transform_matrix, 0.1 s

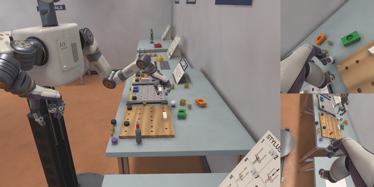R 295 -381 255, 0 0 -100, 26 97 0, 39, tips 15 20 124, 24 74 126, 6 74 125, -10 40 66, -22 39 59. L 522 289 85, 0 0 -100, -96 -26 0, 32, tips 15 -23 124, 23 -71 125, 6 -71 125, -10 -40 66, -22 -40 59. Base. Camera 792 -872 589, -31 87 -39, 95 31 -5
right matrix: -0.967 0.256 -0.002 0.295 0.256 0.967 0.004 -0.381 0.003 0.003 -1.000 0.255; gripper: 0.039; thumb: 0.015 0.020 0.124; index: 0.024 0.074 0.126; middle: 0.006 0.074 0.125; ring: -0.010 0.040 0.066; little: -0.022 0.039 0.059
left matrix: 0.262 -0.965 0.003 0.522 -0.965 -0.262 -0.003 0.289 0.004 -0.002 -1.000 0.085; gripper: 0.032; thumb: 0.015 -0.023 0.124; index: 0.023 -0.071 0.125; middle: 0.006 -0.071 0.125; ring: -0.010 -0.040 0.066; little: -0.022 -0.040 0.059
base: 0.000 0.000 0.000

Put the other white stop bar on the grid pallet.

right matrix: -0.967 0.256 -0.002 0.295 0.256 0.967 0.005 -0.381 0.003 0.004 -1.000 0.254; thumb: 0.015 0.019 0.124; index: 0.023 0.074 0.126; middle: 0.007 0.074 0.125; little: -0.021 0.040 0.059
left matrix: 0.271 -0.963 -0.004 0.540 -0.963 -0.271 -0.004 0.232 0.003 0.005 -1.000 0.085; gripper: 0.033; little: -0.021 -0.039 0.060
